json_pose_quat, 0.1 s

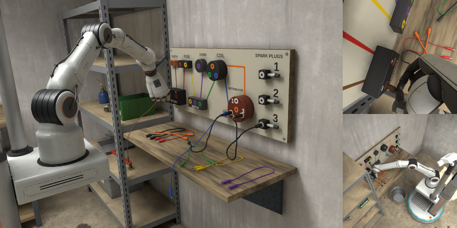R 750 493 952, 43 71 -56, 6 -64 -76, 0, tips 25 57 154, 27 78 159, 9 62 97, -14 58 86, -31 57 78. Base. Camera -118 -1049 1315, 49 83 -26, 85 -52 -7
{"arm": {"position": [0.750, 0.493, 0.952], "rotation": [0.417, -0.881, 0.068, -0.213], "gripper": 0.000, "thumb": [0.025, 0.057, 0.154], "index": [0.027, 0.078, 0.159], "middle": [0.009, 0.062, 0.097], "ring": [-0.014, 0.058, 0.086], "little": [-0.031, 0.057, 0.078]}, "base": [0.000, 0.000, 0.000]}

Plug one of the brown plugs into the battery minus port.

{"arm": {"position": [0.757, 0.494, 0.957], "rotation": [0.419, -0.879, 0.065, -0.217], "thumb": [0.027, 0.069, 0.148], "index": [0.029, 0.062, 0.149], "middle": [0.009, 0.062, 0.096], "ring": [-0.014, 0.058, 0.085], "little": [-0.030, 0.057, 0.077]}}
